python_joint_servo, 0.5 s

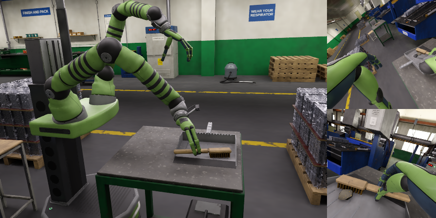R joints 4 55 11 93 -108 77 156, 759 -325 31, 38 -29 -88, 17 -91 37, 18, tips 15 27 147, 22 60 144, 5 60 144. L joints -35 18 0 96 -46 51 53, 596 31 366, 0 0 -100, -100 0 0, 118, tips 15 27 141, 23 -110 144, 6 -110 144. Torso joints 429. Camera 890 -1231 485, -27 92 -29, 96 27 -4
right.servo_j([0.068, 0.966, 0.192, 1.618, -1.877, 1.342, 2.729])
right.gripper.move(0.018)
right.move_thumb(0.015, 0.027, 0.147)
right.move_index(0.022, 0.060, 0.144)
right.move_middle(0.005, 0.060, 0.144)
left.servo_j([-0.608, 0.317, -0.009, 1.681, -0.804, 0.898, 0.920])
left.gripper.move(0.118)
left.move_thumb(0.015, 0.027, 0.141)
left.move_index(0.023, -0.110, 0.144)
left.move_middle(0.006, -0.110, 0.144)
torso.move(0.429)

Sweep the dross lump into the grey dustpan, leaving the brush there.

right.servo_j([0.075, 0.922, 0.177, 1.723, -2.047, 1.215, 2.737])
right.gripper.move(0.003)
right.move_thumb(0.019, 0.065, 0.141)
right.move_index(0.020, 0.035, 0.133)
right.move_middle(0.005, 0.044, 0.137)
